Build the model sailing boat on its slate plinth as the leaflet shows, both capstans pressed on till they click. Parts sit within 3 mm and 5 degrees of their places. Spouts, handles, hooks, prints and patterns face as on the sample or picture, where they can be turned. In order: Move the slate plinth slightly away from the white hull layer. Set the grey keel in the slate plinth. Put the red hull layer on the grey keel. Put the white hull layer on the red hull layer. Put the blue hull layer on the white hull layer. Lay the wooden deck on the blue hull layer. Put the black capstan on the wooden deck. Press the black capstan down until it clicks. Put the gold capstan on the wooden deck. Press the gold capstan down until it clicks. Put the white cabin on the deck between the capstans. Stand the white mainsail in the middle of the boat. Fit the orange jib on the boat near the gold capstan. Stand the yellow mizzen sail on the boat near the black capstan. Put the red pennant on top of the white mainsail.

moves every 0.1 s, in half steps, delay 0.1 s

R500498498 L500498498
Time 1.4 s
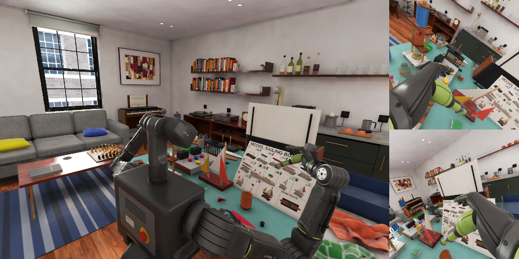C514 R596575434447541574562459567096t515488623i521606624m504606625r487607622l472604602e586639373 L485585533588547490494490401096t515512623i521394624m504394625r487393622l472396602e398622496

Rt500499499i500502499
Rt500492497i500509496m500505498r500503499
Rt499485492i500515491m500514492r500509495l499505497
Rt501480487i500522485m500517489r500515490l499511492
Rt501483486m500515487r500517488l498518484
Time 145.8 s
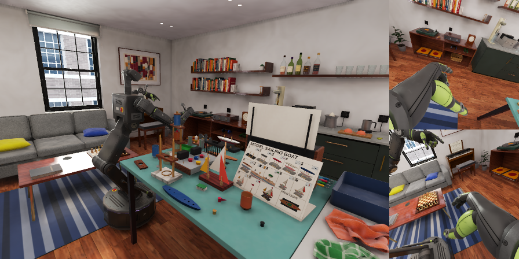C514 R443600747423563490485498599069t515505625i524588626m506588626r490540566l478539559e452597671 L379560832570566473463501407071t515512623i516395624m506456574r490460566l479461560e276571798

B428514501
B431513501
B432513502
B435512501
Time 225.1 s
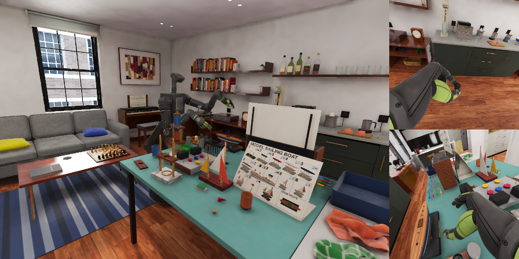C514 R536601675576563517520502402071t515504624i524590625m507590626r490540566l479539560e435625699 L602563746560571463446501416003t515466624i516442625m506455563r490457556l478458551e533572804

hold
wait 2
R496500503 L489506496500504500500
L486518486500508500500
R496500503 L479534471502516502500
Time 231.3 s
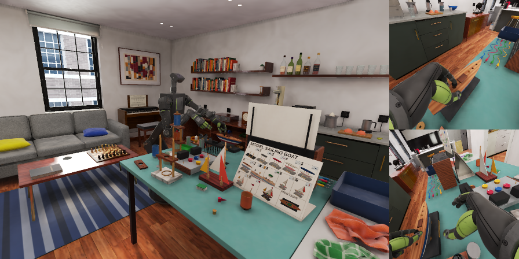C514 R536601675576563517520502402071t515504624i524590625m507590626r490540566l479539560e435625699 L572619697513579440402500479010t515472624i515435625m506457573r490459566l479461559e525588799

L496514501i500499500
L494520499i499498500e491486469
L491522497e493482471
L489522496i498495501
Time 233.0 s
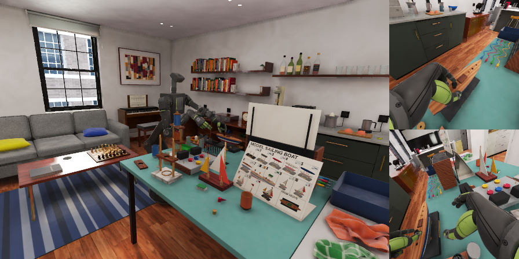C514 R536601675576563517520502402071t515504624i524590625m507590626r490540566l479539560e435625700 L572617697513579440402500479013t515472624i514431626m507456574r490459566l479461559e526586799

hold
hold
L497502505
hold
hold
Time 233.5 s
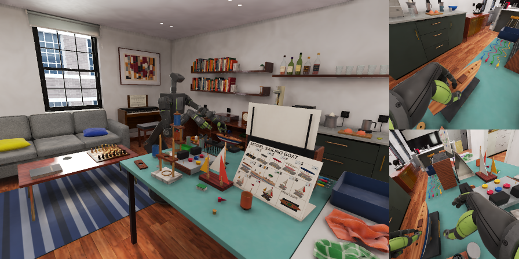C514 R536601675576563517520502402071t515504624i524590625m507590626r490540566l479539560e435625700 L572618697513579440402500479012t515472624i515433626m507456574r490459566l479461559e526586799

hold
L494504501
L492510499
L492512499
L494514501
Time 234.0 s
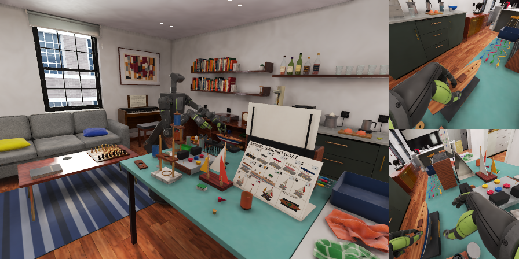C514 R536601675576563517520502402071t515504624i524590625m507590626r490540566l479539560e435625700 L572619697513579440402500479012t515472624i515433626m507456574r490459566l479461559e525587799

L494518501e491488471
L490522498e493484469
L489526496e491488469
L487528494e489492469
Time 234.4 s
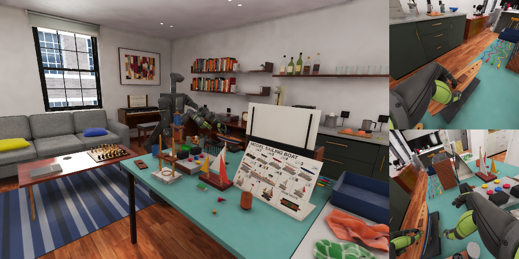C514 R535601675576563516520502402071t515504624i524590625m507590626r490540566l479539560e435625700 L573619697515578440403502478010t515472624i516437625m506456574r490459566l479461559e526585798

L485528496
L483528497503504506500i498495501
Li497494501
L483526497i497493501
L483526497i496492502
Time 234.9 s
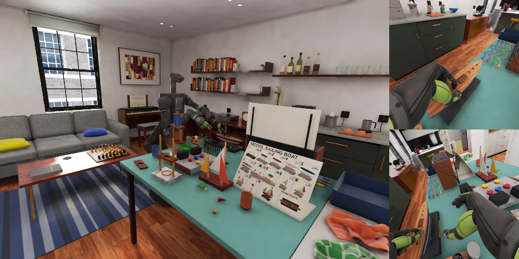C514 R536601675576563516520502402071t515504624i524590625m507590626r490540566l479539560e435625699 L573620696516578440403502478009t515472624i516438624m506456574r490459566l479461559e526584798

L483528497
L483530497i496491503e487496470
Le487494470
L483532497i496489503
Li496488503
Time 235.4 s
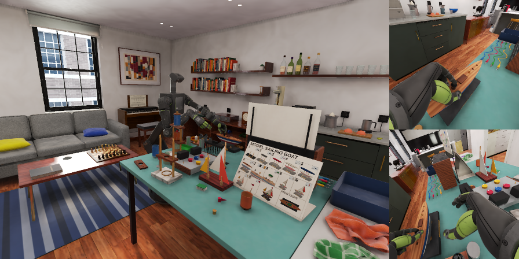C514 R535601675576563516520501402071t515504624i524590625m507590626r490540566l479539560e435625699 L574620696516578440403503477009t515472624i516438624m506456574r490459566l479461559e527583798

Li496487503
Li496486503
L481526497i495484502
L482518499
L484510502i495484502
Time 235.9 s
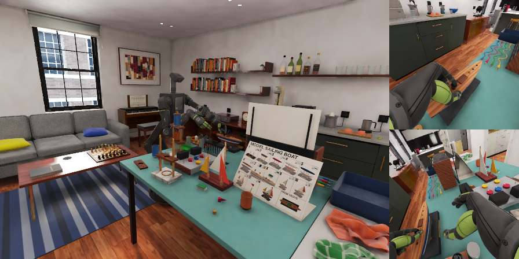C514 R535601675576563516520502402071t515504624i524590625m507590626r490540566l479539560e435625700 L573620696516578439403502478009t515472624i515438625m506456574r490459566l479461559e527583798

L489502506
L493494507
L498490510
L495490509i500504499
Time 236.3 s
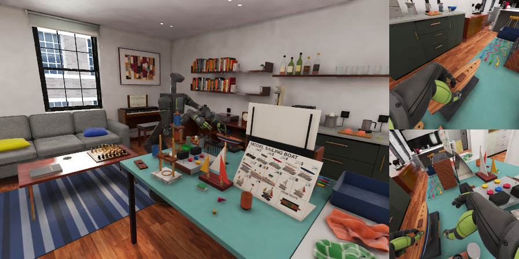C514 R536601674576563517520502402071t515504624i524590625m507590626r490540566l479539560e435625699 L572619696513579440402501479016t515472624i513424627m507456574r490459566l479461559e527582799

Li502510498
Li502511498
hold
L494500503
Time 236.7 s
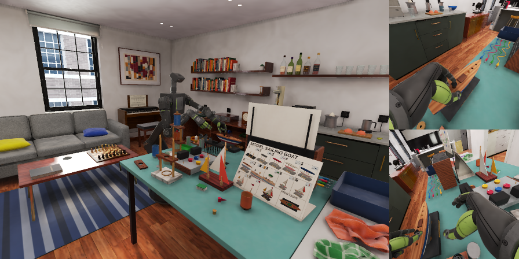C514 R536601675576563517520502402071t515504624i524590625m507590626r490540566l479539560e435625700 L572618697513579440402500479013t515472624i515431626m507456574r490459566l479461559e528582799

Rt500498500i499502500m499494499
Rt500493500i496508500m498477490
Rt500488499i494513499m499458469
Rt500486499i494513499m500462455
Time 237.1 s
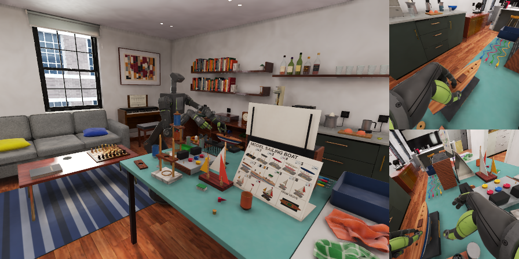C514 R536601675576563517520502402070t515502624i522592626m506582623r490540566l479539560e435625700 L572617697513579440402500479012t515472624i515434625m507456574r490459566l479461559e528582799

Ri495508498m502478460
hold
hold
Rm500500498
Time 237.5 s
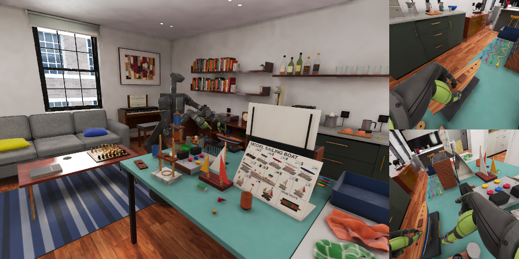C514 R536601675576563517520502402071t515488623i516603625m506544576r490540566l479539560e435625700 L572617697513579440402500479012t515472624i515434625m507456574r490459566l479461559e528582799

hold
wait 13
R498500514 L497488507
R500500528 L495474509
R506500554e538494510 L495452519
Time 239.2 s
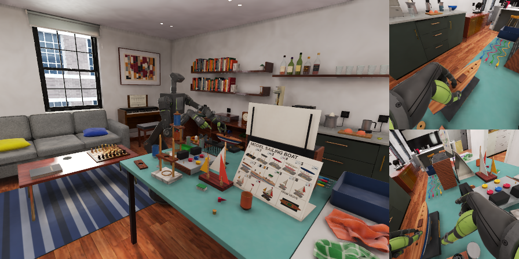C514 R536601675576563517520502402070t515488623i515602625m506544574r490540566l479539560e435625700 L572617697513579440402500479012t515472624i515434625m507456574r490459566l479461559e528582799

R511500573e538490500 L489438532e513470504
R513500581e542488497 L479450558e519480529
R510500579e541484494 L468472582e519500556
R508500562e539482490 L462492597e513514571
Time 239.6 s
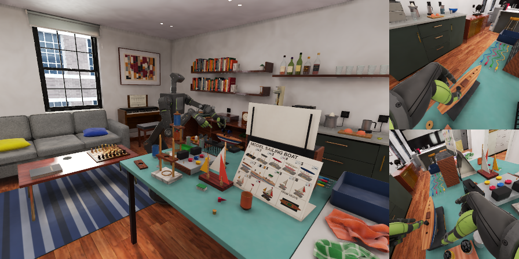C514 R538601689576563516520502402070t515488623i515602625m506544574r490540566l479539560e438625702 L570605704513579440402500479012t515472624i515434625m507456574r490459566l479461559e532577806

R504500536e533484491 L459500600498500502500e508516576
R500502516e529488493 L457504600e504514578
Re526490496 L457504600e500512579
L457506598e494510580
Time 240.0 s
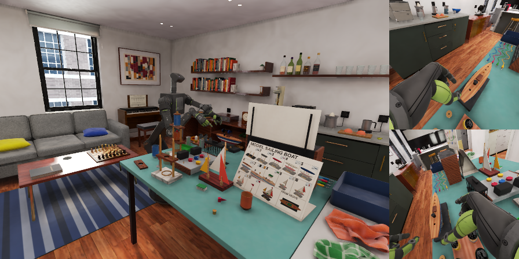C514 R540601698576563516520502402070t515488623i515602625m506544574r490540566l479539560e440624701 L563604725513578439402500478012t515472624i515434625m507456574r490459566l479461559e535580826

L457506600e489508583
L460504593e486504577
L464504582500500502500e486496569
L474504557e489496546
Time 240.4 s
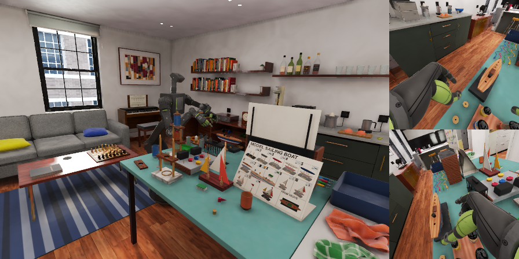C514 R540601698576563517520502402070t515488623i515602625m506544574r490540566l479539560e440624701 L555604746513578439402500479012t515472624i515434625m507456574r490459566l479461559e533581845

L481506535
L488504514
hold
hold
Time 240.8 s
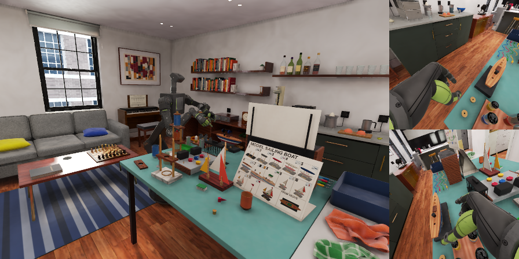C514 R540601698576563517520502402070t515488623i515602625m506544574r490540566l479539560e440624701 L551604755513578439402499478012t515472624i515434625m507456574r490459566l479461559e531581854

R496500503
hold
hold
hold
B499499502
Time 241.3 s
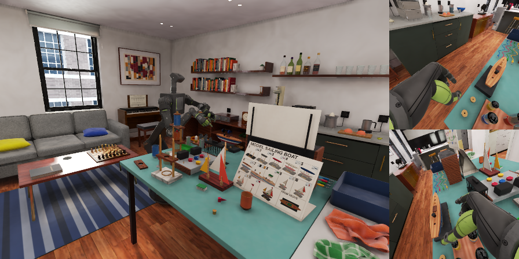C514 R540601698576563517520502402070t515488623i515602625m506544574r490540566l479539560e440624701 L551604755512578439402499479012t515472624i515434625m507456574r490459566l479461559e531581854

B495497510
B489493522
B483489534
B477485545
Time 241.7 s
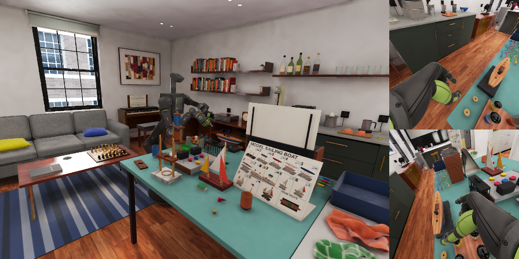C514 R540601701575563520524502403070t515488623i515602625m506544574r490540566l479539560e440624701 L549604759515578439403499475012t515472624i515434625m507456574r490459566l479461559e526581857

B470483557
B465480566
L514510526 B464477572
B464475575
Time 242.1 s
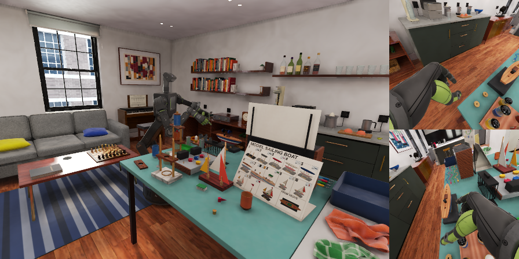C514 R536600719571563533541502409070t515488623i515602625m506544574r490540566l479539560e441623702 L535604777525578443409499458012t515472624i515434625m507456574r490459566l479461559e499581870

B465473576
B465472575
B465473575
B466475573
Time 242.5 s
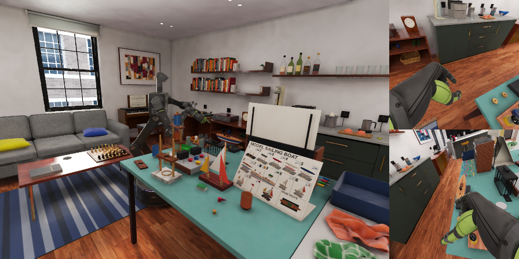C514 R530601740561563548560502420070t515488623i515602625m506544574r490540566l479539560e441623702 L515604796538578451421499439012t515472624i515434625m507456574r490459566l479461559e458581879

R496500511498500500500 B468477568
B470479562
B475483552
B479486543
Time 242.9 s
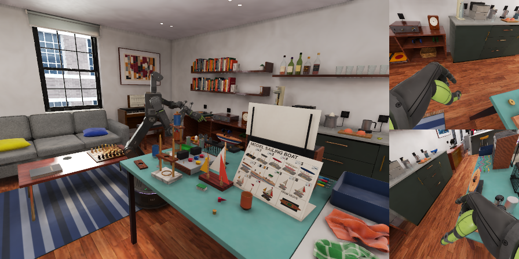C514 R520601757550563559575502434070t515488623i515602625m506544574r490540566l479539560e441623703 L494604810547578459435499424012t515472624i515434625m507456574r490459566l479461559e420581879

B484489532
B489493521
B495497509
B497499502
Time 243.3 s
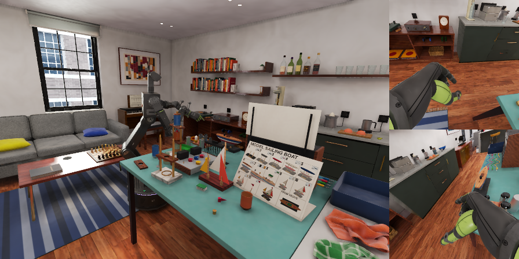C514 R515601763545563563580502441070t515488623i515602625m506544574r490540566l479539560e440623702 L485604813550578463442499419012t515472624i515434625m507456574r490459566l479461559e401581876

B495497499
B490494500
B485491500
B481489500
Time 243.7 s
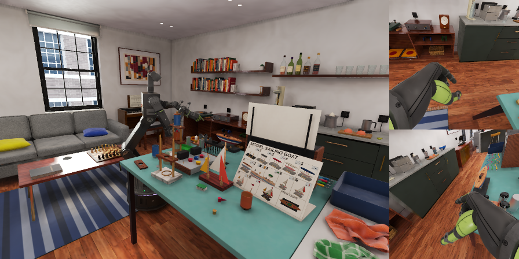C514 R513601762545563563580502441070t515488623i515602625m506544574r490540566l479539560e439623700 L483605812550578463442499419012t515472624i515434625m507456574r490459566l479461559e399581874

B476487500
B472484501
B469482501
B465480501
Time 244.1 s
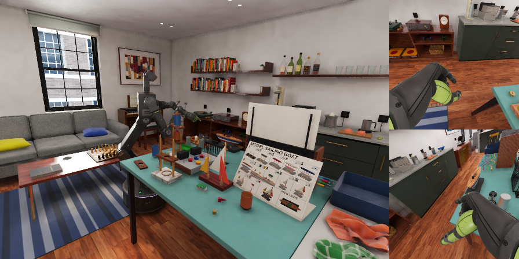C514 R504601752545563563581502441070t515488623i515602625m506544574r490540566l479539560e431623692 L474604802550578463442499419012t515472624i515434625m507456574r490459566l479461559e391581865

B461478500
B458475500
B455474500
B452472501
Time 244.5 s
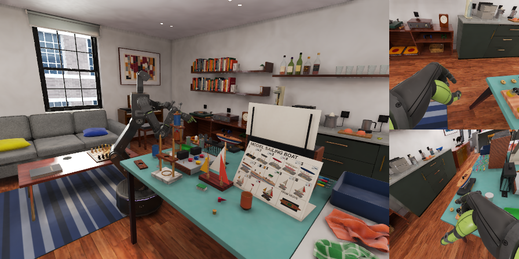C514 R491601737545563563581502441070t515488623i515602625m506544574r490540566l479539560e418623677 L461604787550578463442499419012t515472624i515434625m507456574r490459566l479461559e379581851

R496500503 B449470501
B446469501
B444468501
B442467501
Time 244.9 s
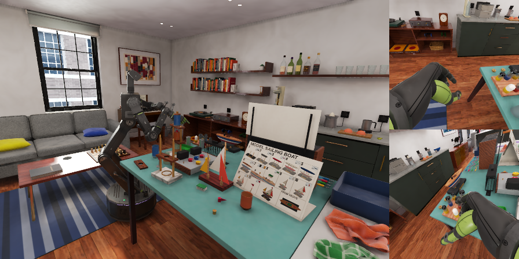C514 R474601717545563563581502441070t515488623i515602625m506544574r490540566l479539560e402623658 L444604767550578463442499418012t515472624i515434625m507456574r490459566l479461559e361581831

B440465501
B438464501
B437464501
B436464500
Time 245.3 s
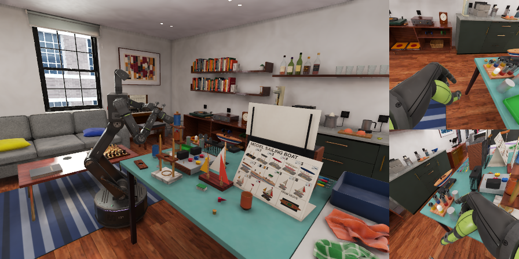C514 R454601695545563564581502441070t515488623i515602625m506544574r490540566l479539560e382623636 L423604745550578464443499418012t515472624i515434625m507456574r490459566l479461559e341581809

B435464499
B435464499
B435464500
B436465500
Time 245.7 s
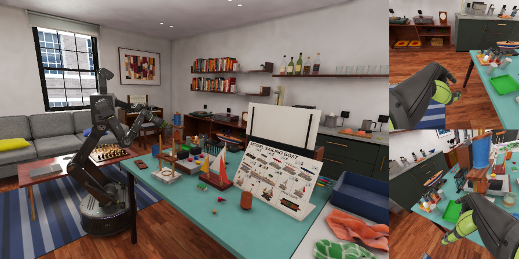C514 R432600669545563564581502442070t515488623i515602625m506544574r490540566l479539560e362623612 L402604719551578464443499418012t515472624i515434625m507456574r490459566l479461559e319580784

B435464500
B437464500
B439465501
B440465501
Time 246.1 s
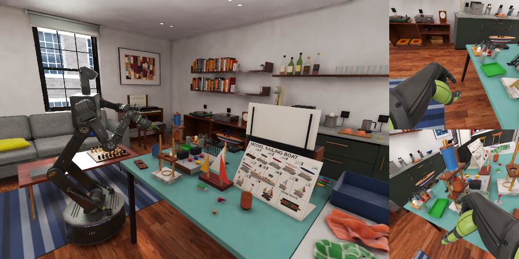C514 R411600646545563564581502441070t515488623i515602625m506544574r490540566l479539560e341623589 L380604695551578464443499418012t515472624i515434625m507456574r490459566l479461559e297580761

B443465502
B445466502
B447468502
B450470502
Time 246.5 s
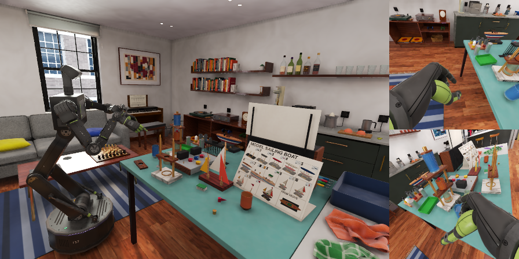C514 R392600625544563564581502442070t515488623i515602625m506544574r490540566l479539560e323622568 L362604674551578464443499418012t515472624i515434625m507456574r490459566l479461559e277580739

B453471502
B456474501
B459476500
B462478500
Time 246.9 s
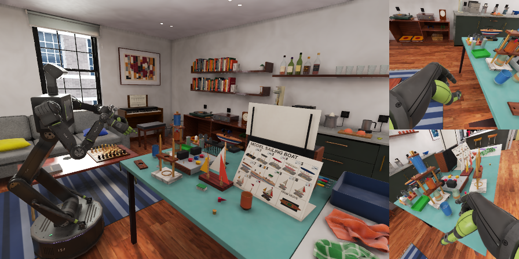C514 R377600607544563564582502442070t515488623i515602625m506544574r490540566l479539560e307622550 L346604656551578464443499418012t515472624i515434625m507456574r490459566l479461559e260580720

B465480501
B469482501
B474485500
B478487500
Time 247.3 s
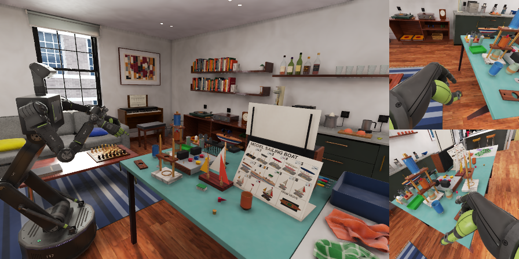C514 R366600594544563564582502442070t515488623i515602625m506544574r490540566l479539560e296622536 L335604644551578464444499417012t515472624i515434625m507456574r490459566l479461559e249580707

B482490500
B487492500
B491495500
B495497501
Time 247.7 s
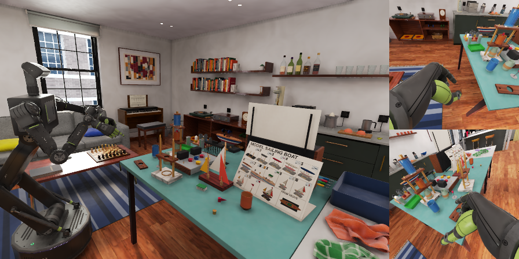C514 R361600588544563564582501442070t515488623i515602625m506544574r490540566l479539560e290622529 L330604637551578464443499418012t515472624i515434625m507456574r490459566l479461559e243580699

hold
hold
hold
hold
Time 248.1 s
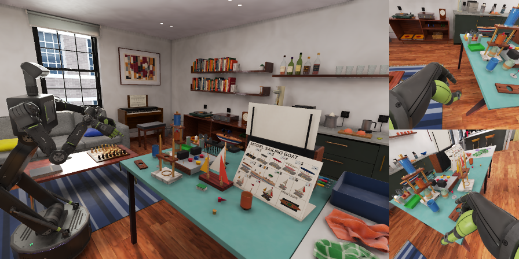C514 R361601588544563564582502442070t515488623i515602625m506544574r490540566l479539560e289622528 L330604637551578464444499417012t515472624i515434625m507456574r490459566l479461559e242580698

hold
R494498501 L494500501
hold
hold
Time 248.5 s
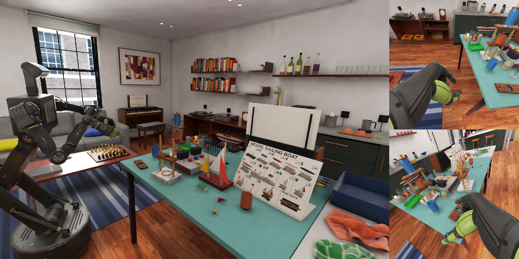C514 R360600587544563564582502442070t515488623i515602625m506544574r490540566l479539560e289622528 L329604637551578464444499417012t515472624i515434625m507456574r490459566l479461559e242580698

hold
R499502504
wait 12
B501498500
B503493500
